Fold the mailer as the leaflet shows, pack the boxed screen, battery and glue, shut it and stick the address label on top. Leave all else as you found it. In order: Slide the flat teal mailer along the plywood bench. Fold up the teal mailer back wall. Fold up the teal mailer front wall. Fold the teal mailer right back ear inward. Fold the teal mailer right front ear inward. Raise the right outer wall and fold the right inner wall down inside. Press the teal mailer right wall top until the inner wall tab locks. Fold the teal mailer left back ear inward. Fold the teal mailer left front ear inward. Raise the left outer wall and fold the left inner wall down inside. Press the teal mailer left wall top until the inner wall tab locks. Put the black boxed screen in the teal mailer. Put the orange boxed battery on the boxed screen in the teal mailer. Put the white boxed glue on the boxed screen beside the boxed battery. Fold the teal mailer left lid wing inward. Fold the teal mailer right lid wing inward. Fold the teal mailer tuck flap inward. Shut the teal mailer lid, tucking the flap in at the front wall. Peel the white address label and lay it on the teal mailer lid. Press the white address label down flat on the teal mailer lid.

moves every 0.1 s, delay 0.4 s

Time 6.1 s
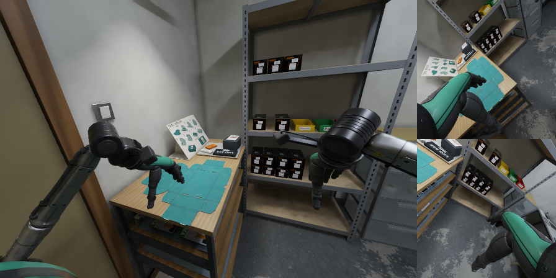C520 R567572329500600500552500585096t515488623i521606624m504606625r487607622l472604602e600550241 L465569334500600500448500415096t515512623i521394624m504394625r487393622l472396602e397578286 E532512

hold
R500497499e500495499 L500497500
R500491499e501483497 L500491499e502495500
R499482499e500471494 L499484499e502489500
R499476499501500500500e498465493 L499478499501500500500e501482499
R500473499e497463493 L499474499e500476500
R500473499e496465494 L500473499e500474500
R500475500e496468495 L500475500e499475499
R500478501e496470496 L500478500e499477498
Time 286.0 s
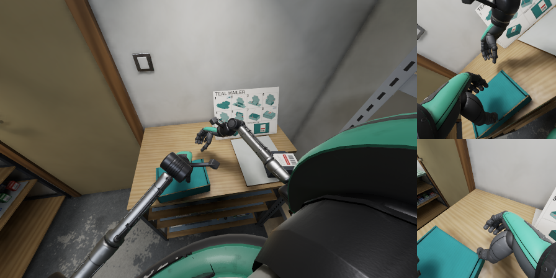C546 R490637368449579466455510589046t515516624i521577625m504578625r488578622l473580609e565598289 L481625327499600502510503401065t515493624i521413625m504413625r487413622l472410609e431597235 E471546

R544490501501518478500 L468508505499517500500
R544491501500519479500 L466508505499517500500
R546493500499520483500 L464507503498517500500
R549496499497522488500 L463507501497517501500
R553499496496525494500 L463507500497518502500
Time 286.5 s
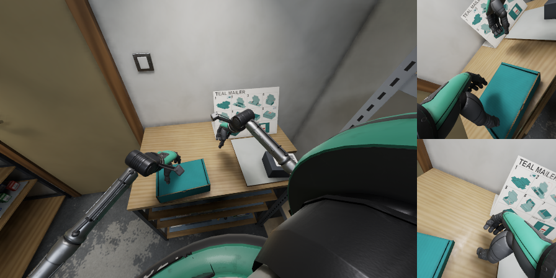C546 R514631369474595482493517598046t515516624i521578625m504578625r488578622l472580609e577595285 L465629330499600501476500403083t515502624i521404625m504404625r487403622l473405607e417592232 E471546

R556502494495527499500 L464506500497518502500
R557503493495528501500 L464506500497518501500
R557503492495529502500 L466506500498516501500
R557503492496529503500 L479504500499510501500
R557504492496528503500
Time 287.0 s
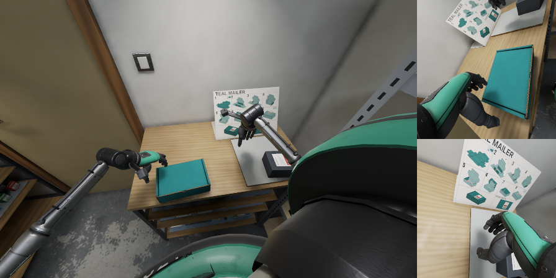C546 R540628369493599486535516592046t515516624i521578625m504578625r488578622l472580609e582593284 L446634331497600497446496416083t515502624i521404625m504404625r487403622l473405607e407584233 E471546

R557504492496528503500
R557503492497529504500e504499496
R556503491497529504500e505498497
R556503491498528504500
R556503492498528504500
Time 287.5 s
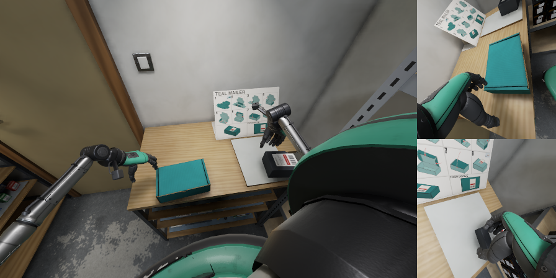C546 R572630365479597486578525558046t515516624i521578625m504578625r488578622l472580609e586594277 L433636331494600495429492430083t515502624i521404625m504404625r487403622l473405607e405580236 E471546

R552503492499526504500
R532502495499517502500
R511501498
hold
hold
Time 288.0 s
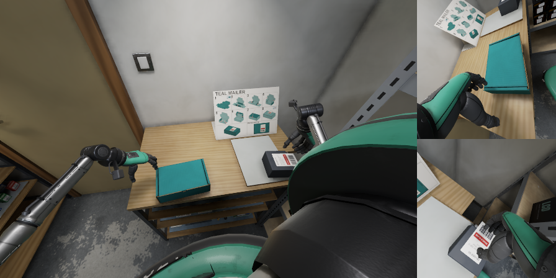C546 R601631362467594497594533510046t515516624i521578625m504578625r488578622l472580609e587593276 L433636331494600495429492430083t515502624i521404625m504404625r487403622l473405607e405580236 E471546

hold
hold
R500499499
hold
R500499499
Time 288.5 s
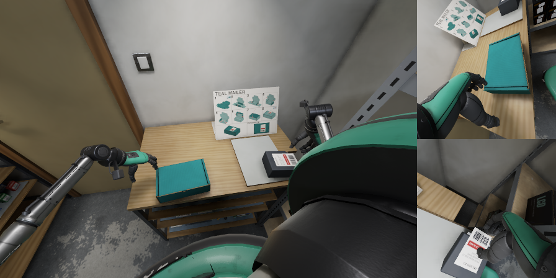C546 R607631361466594500594534501047t515516624i521578625m504578625r488578622l472580609e588593277 L433636331494600495429492430083t515502624i521404625m504404625r487403622l473405607e405580236 E471546

R500499500
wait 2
R504514502500499506500
R507529504500498511500
R505533504500498511500
R502529503501499506500
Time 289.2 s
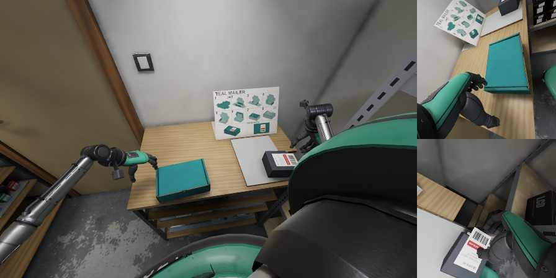C546 R607631361466594500594534501047t515516624i521578625m504578625r488578622l472580609e588593277 L433636331494600495429492430083t515502624i521404625m504404625r487403622l473405607e405580236 E471546

R498524501501500502500
R495520500t500503500i500497500m500498500r500497500l500496500 L499500499
R495511500t500505500i500495500m500495500r500495500l500494500
R496503499i500495500r500495500l500494500
R498499500500500500500t500504500i500495500m500495500r500495500l500494500
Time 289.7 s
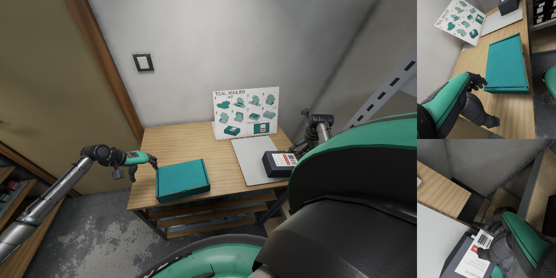C546 R608643362453589498588547503047t515516624i521578625m504578625r488578622l473580609e586593279 L433636331494600495429492430083t515502624i521404625m504404625r487403622l473405607e405580235 E471546

Rt500504500i500495500m500496500r500494500l500495500
Ri500495500m500496500r500494500l500495500
Rt500504500i500495500m500496500r500494500l500495500
R501499500t500504500i500495500m500496500r500494500l500501500
Rt500504500i500495500m500496500r500494500l500502500
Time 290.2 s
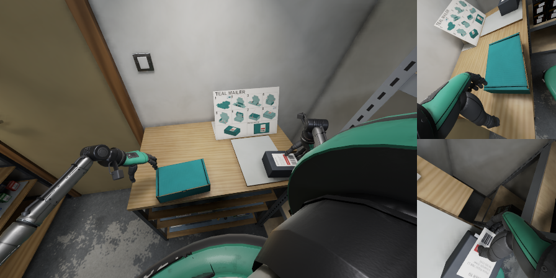C546 R606649362453588499588547503037t515521624i521572625m504573625r488573622l473574609e584594279 L433636331494600495429492430083t515502624i521404625m504404625r487403622l473405607e405581235 E471546

Rt500504500i500495500m500496500r500494500
Rt500504500i500495500m500496500r500494500
R501499500t500504500i500495500m500496500r500494500
Rt500505500i500494500m500496500r500494500
R500498499t500505500i500494500m500495500r500494500
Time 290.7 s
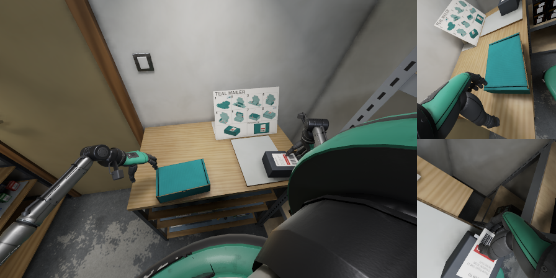C546 R607649362453588499588547503023t515526624i521564625m504566625r488563622l472571609e584594279 L433636331494600495429492430083t515502624i521404625m504404625r487403622l473405607e405581235 E471546

R500498499t500499500i500494500m500495500r500495499
Rt500499500i500494500m500495501
R501499500m500495500
R501498500m500495500r500499500
R500498500t500503500i500496499m500499500r500498500
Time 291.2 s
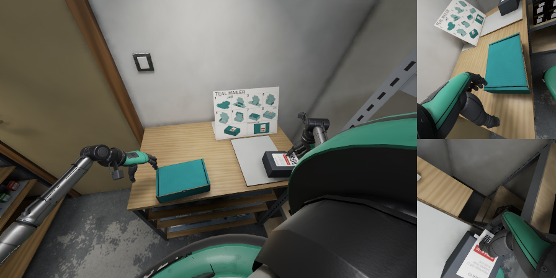C546 R607648362453588499588547503011t515531625i521556626m504560625r488554622l472571609e584594279 L433636331494600495429492430083t515502624i521404625m504404625r487403622l473405607e405581235 E471546

R500498500t500508498i499495498m500499499r500495500
R500498500t500509498i499494498r500496500
hold
Rt501508498i500495498m500499499
Rt501509498m500498500
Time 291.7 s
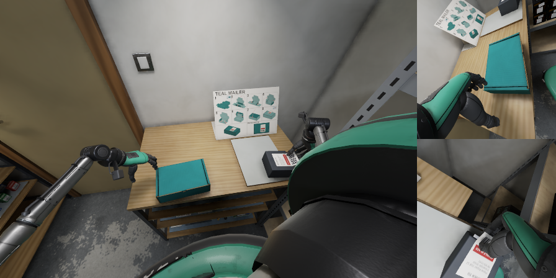C546 R607647362453588499588547503007t515530625i521551626m504554626r488550621l472571609e585594279 L433636331494600495429492430083t515502624i521404625m504404625r487403622l473405607e405581235 E471546

Rt501510497i500497499l500499500
R500499500t501511497i499496499
R500493500t501512496i499495498m501498499
R501487500t501513496i499494497
R500482500r500498499 L500499500
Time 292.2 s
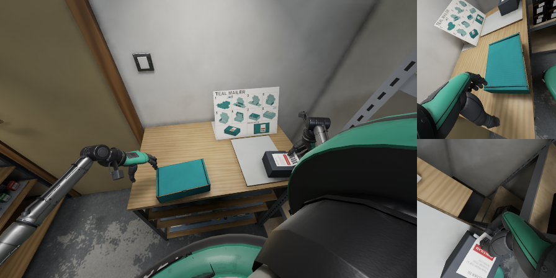C546 R607647362453588499588547503001t515534624i521547624m504552624r488547621l472571609e585594279 L433636331494600495429492430083t515502624i521404625m504404625r487403622l473405607e405581236 E471546

R499479499t501510497m500499500e506496499
R496474499i500493497
R493469500m500498499
R492466500
R492468500
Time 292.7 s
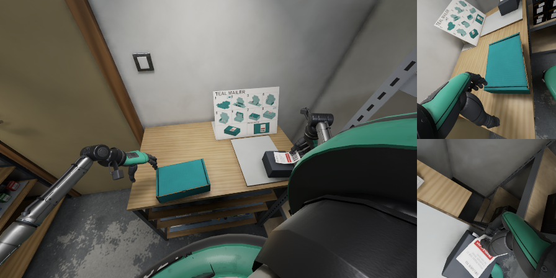C546 R607641362453588499588547503000t515537623i521547624m505551624r488547621l472570609e585593279 L433636331494600495429492430083t515502624i521404625m504404625r487403622l473405607e405581235 E471546

R495480500
hold
hold
hold
hold
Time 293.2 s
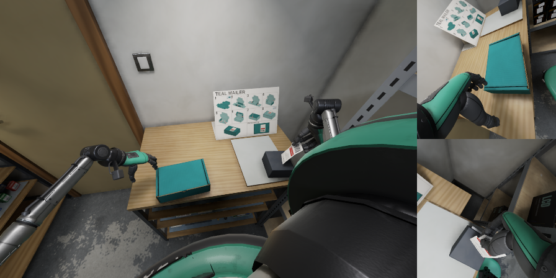C546 R603625362453589499588547503000t515537623i522547624m504551624r488546621l472570609e587592280 L433636331494600495429492430083t515502624i521404625m504404625r487403622l473405607e405581235 E471546

R480496503500494500500m500497498
R461493506500488500500
R455494506500481500500
R458496503500475501500
R461498499501469502500
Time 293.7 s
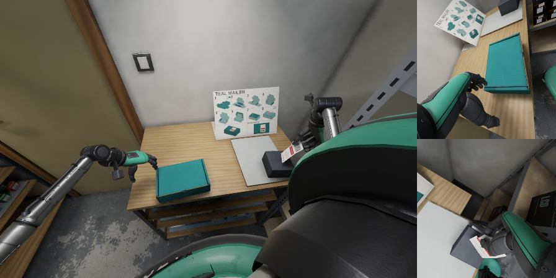C546 R603625362453588499588547503000t515537623i522547624m504551624r488546621l472570609e587591280 L433636331494600495429492430083t515502624i521404625m504404625r487403622l473405607e405581235 E471546

R463500496501465502500e506499495
R464501494501463502500e508497495
R464501493501463502500
R464500493501463502500
R464501492500463502500
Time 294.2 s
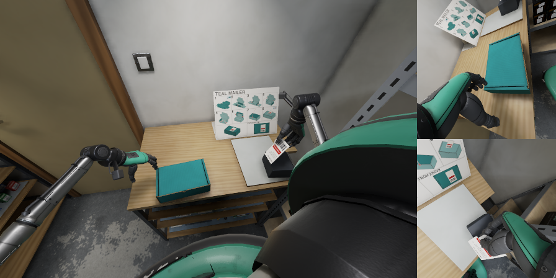C546 R580623363457588479578548541000t515537623i522547624m504551624r488546621l472570609e585593281 L433636331494600495429492430083t515502624i521404625m504404625r487403622l473405607e405580235 E471546

R465501490500463503500
R466501490500463503500
R466501489500463502500
R466501488499463502500
R467501487499463502500
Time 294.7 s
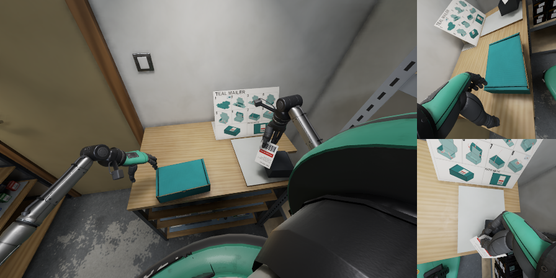C546 R562623358478587456532549581000t515537623i522547624m504551624r488546621l472570609e588591280 L433636331494600495429492430083t515502624i521404625m504404625r487403622l473405607e405580235 E471546

R469501487499463502500
R470501487499464502500
R470500486499464501500
R471501486498463501500
R473501486498463501500t502509497i498493497m500496498
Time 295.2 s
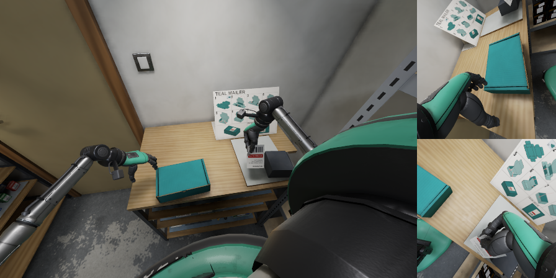C546 R547624352506586449477551583000t515537623i522547624m504551624r488546621l472570609e589589284 L433636331494600495429492430083t515502624i521404625m504404625r487403622l473405607e405580235 E471546

R474501486498463501500
R474501486498463501500
R475501487498464500500
R476501488498464500500e490493518
R477501488498463500500e489492518
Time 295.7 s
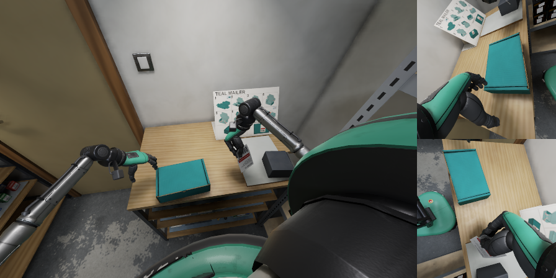C546 R531625344539584463427553543000t515537623i522547624m504551624r488546621l472570609e586587291 L433636331494600495429492430083t515502624i521404625m504404625r487403622l473405607e405580235 E471546

R478501489498463500500e488491519
R478501490498463499500e486491518
R479501491498464499500e486490519
R479500491498464499500e485490518
R479501492499463499500e484490517
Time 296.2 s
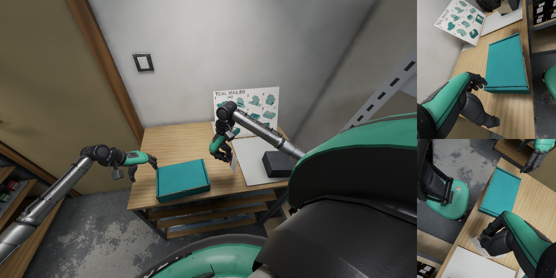C546 R519626338555583494417554484000t515537623i522547624m504550623r488546621l472570609e580584300 L433636331494600495429492430083t515502624i521404625m504404625r487403622l473405607e405581235 E471546

R479501493499463498500e482491516
R479501494499463498500e481493513
R479501495499464498500e481491514
R478500497500464498500e481491512
R478501498500463498500e481494509
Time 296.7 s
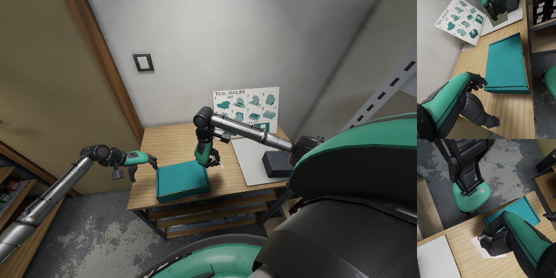C546 R509626335551582525443554438000t515537623i522547624m504550623r488546621l472570609e572579310 L433636331494600495429492430083t515502624i521404625m504404625r487403622l473405607e405580235 E471546

R477501498500463498500e481491510
R477501499500463498500e482488511
R477501499501463498500e483490509
R476501500501463498500
R476500500501465498500
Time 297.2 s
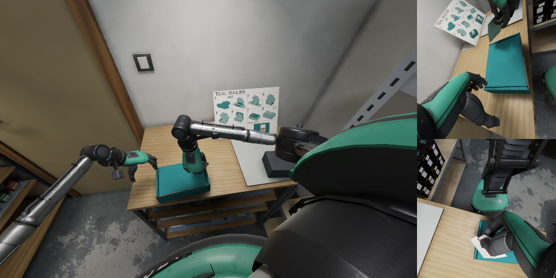C546 R495627334524581554503555417000t515537623i522547624m504550623r488546621l472570609e561575316 L433636331494600495429492430083t515502624i521404625m504404625r487403622l473405607e405580235 E471546

R484499500501478499500
hold
R500500500
hold
hold
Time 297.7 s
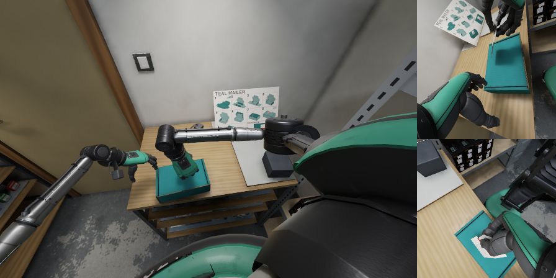C546 R482627334492580560552555435000t515537623i522547624m504550623r488546621l472570609e552570321 L433636331494600495429492430083t515502624i521404625m504404625r487403622l473405607e405580235 E471546

hold
R499507504500499500500 L501499502499507500500
R498514508 L502499504499513501500
R498517508 L503498506500515501500
R499517504 L503498506500515500500
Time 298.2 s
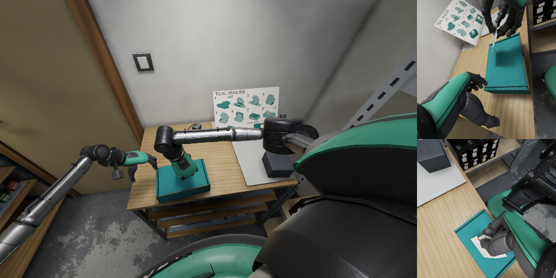C546 R481627334488579560557555439000t515537623i522547624m504550623r488546621l472570609e551570321 L433636331494600495429492430083t515502624i521404625m504404625r487403622l473405607e405580235 E471546

R501516496502500501500 L503498506500515500500
R503515489503500501500i498491496 L503498505499514501500
R504516486504500501500 L504498506499514501500
R504517487504500501500 L507499507500514500500
R503518490504500501500 L524506508500509500500
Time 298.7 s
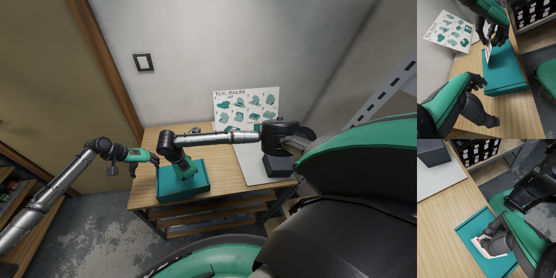C546 R480634337487579560557555439000t516537623i522548625m504550623r488546621l472570609e550571320 L434636333492600495416491446083t515502624i521404625m504404625r487403622l473405607e407578241 E471546

R502516492503500501500 L543512510
R502510495t501508498i499492497 L553515511
R501504498 L551514511
L537514507
L521513503
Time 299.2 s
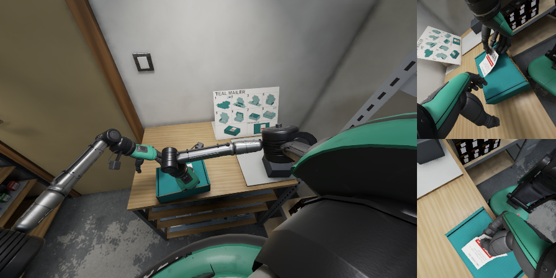C546 R482644331486574565556560443000t516537623i521547625m504550623r488546621l472570609e551575317 L442637337490599497406490468083t515502624i521404625m504404625r487403622l473405607e414575251 E471546

L510512501
Rt501510497m500498499 L507511500
R500499500 L504507499
hold
Lm500497501
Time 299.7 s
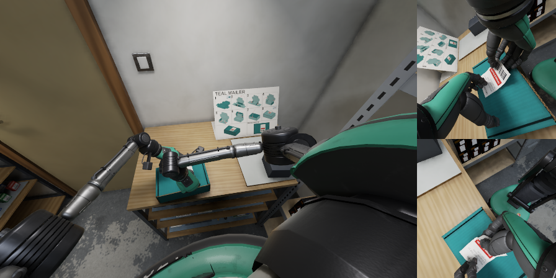C546 R482645330485574566556561444000t516536624i521546624m504549623r488546621l472570609e551577316 L460644341490599497406489467083t515502624i521404625m504404625r487403622l473405607e427577257 E471546

Lm501496501
Lm501496502
L499504499m501495502
Rt500507498i499495498
Rt500502499i500498499m500499499 L500506499m500494501
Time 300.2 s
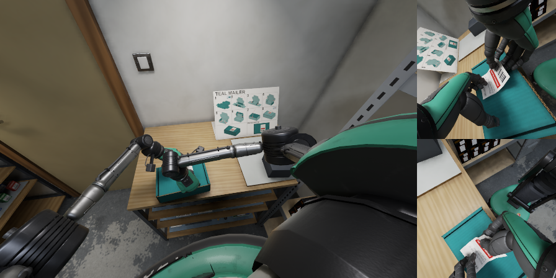C546 R482645331485574566556561444000t515536624i521547624m504549623r488546621l472570609e551576317 L463646342491600498406491467082t515502624i521404625m504407624r487403622l473405607e429578258 E471546

Rt500499500i500501500m500501500r500501500l500501500 Lm500493501
Rt500499500m500502500r500502500l500502500 L499506498m500492501
R500500500t500499500i500503501m500502500r500503500l500503500 Lm500491501
R501500498t500498500i500505501m500503500r500503500l500503500 Lm500491501
R502500494t501495500i500505500m500507501r500508500l500506500 Lm500490501
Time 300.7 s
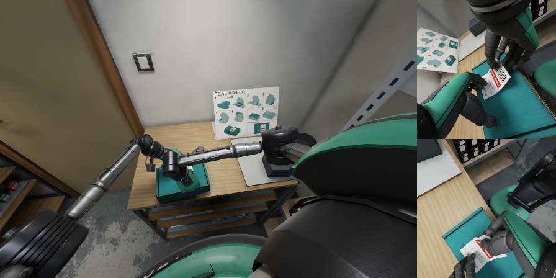C546 R482645331486574566556561444000t515535624i520546624m504550623r488546621l472570609e551576317 L463646342492600498406492467081t515502624i521404625m504408625r487403622l473405607e429578258 E471546

R503501490t501494500i500518501m500508501r500513501l500503500
R505501486t500495500i500518500m500507501l500501500 Lm500490501
R505501484t500499500i501520499m500504501r500508501l500497500 Lm499494501
R505501483t500503500m500502501l500496500 Lm498499501
R504501485t500505500i501507499l500495500 Lm498501501
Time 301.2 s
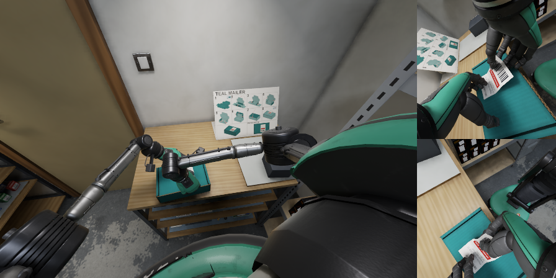C546 R482645329485574566556561444004t515532624i520548625m504554623r488550620l472574609e552577317 L463646342492600498406492467082t515502624i521404625m504406625r487403622l473405607e429578258 E471546

R504501487i500501499l500495500 Lm499502501
R502501492i500497500l500495500 Lm499503501
Ri500494500l500496500 Lm499504502
Ri500493500l500496500 Lm499505502
Ri500494501l500496500 L497506499m499506502
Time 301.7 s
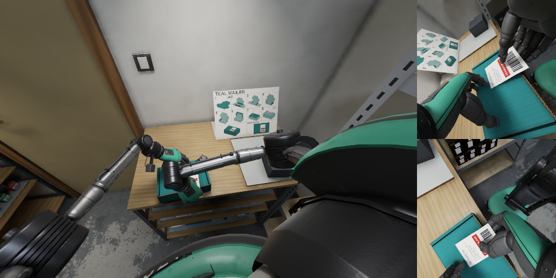C546 R485646321485574566556561444020t515531624i521571624m504562625r488562622l472571609e553578316 L463646342492600499406492467086t515502624i521404625m504398625r487403622l473405607e429578258 E471546

Ri500495501 Lm499507501
Ri500497502 Lm499508501
Lm499508501
R499500502 Lm499509501
Lm499509501
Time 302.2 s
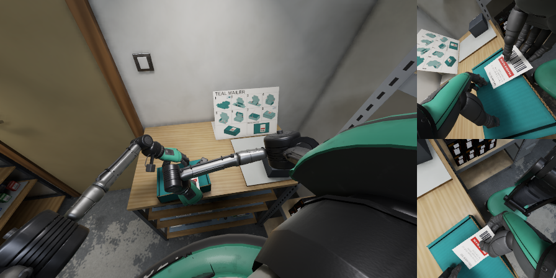C546 R485646319485574566556561444015t515532624i521563624m504562625r488562622l472565609e554579315 L463646342492600499406492467086t515502624i521404625m504399625r487403622l473404607e429578258 E471546

Lm500510501
Lm500510501
Lm500511501
L495502499
Ri500501500 L495494499m500511502e493495501
R499500500 L494489498499501502500t500506500i500495500m500501502r500494500l500495497
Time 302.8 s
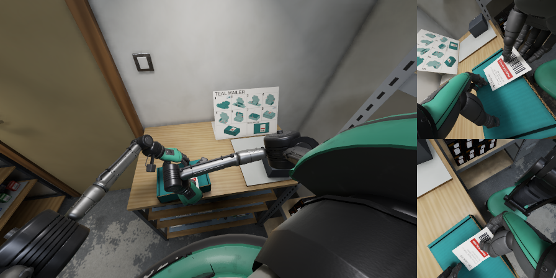C546 R485646319485574566556561444014t515532624i521561626m504562625r488562622l472564609e553579315 L463646342493600499406492468085t515502624i521404625m504400625r487403622l473404607e429578258 E471546

L494488497500503500500t500510499i500491499m500487501r500490500l500493496
R499499502i499500500 L493491496500504498500m500484499
R497498506 L493492496500504498500i500495499m500488498l499494497
R495498510 L494494496500504499500l499494497
R494498511 L498497497500502499500
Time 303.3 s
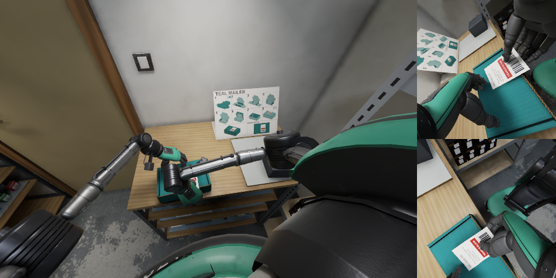C546 R485646319485574566556561444014t515532624i521562626m504562625r488562622l472564609e554579314 L462643341491600498406490469086t515506625i521401625m504409627r487400622l473403606e427577257 E471546

R494498511i500500499 Lm500499500l499498499
R494499511i501500499
R494500510 L500500499
R494501510
R495501508
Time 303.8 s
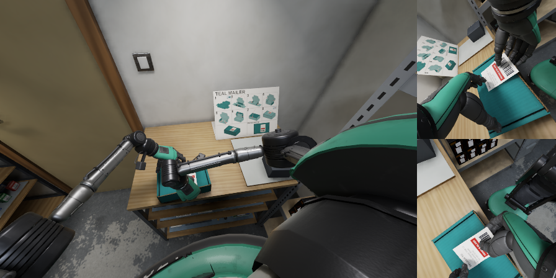C546 R483645323485574566556561444014t515532624i520562626m504562625r488562622l472564609e552578315 L460640339493600499404493474096t515512623i521394624m504394625r487394622l472396602e424577256 E471546

Ri500500501
hold
hold
hold
hold
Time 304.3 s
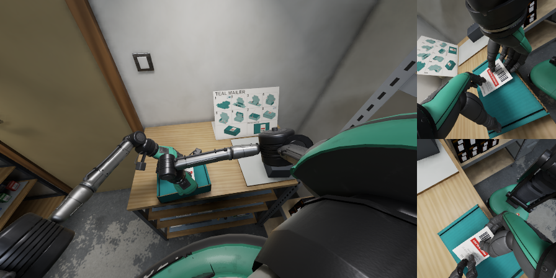C546 R480646328486574566556561444014t515532624i521561625m504562625r488562622l472564609e549577316 L459641339493600498404493474096t515512623i521394624m504394625r487394622l472396602e424577256 E471546

hold
R501500499
hold
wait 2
Ri500500499 L500503504
L500508507
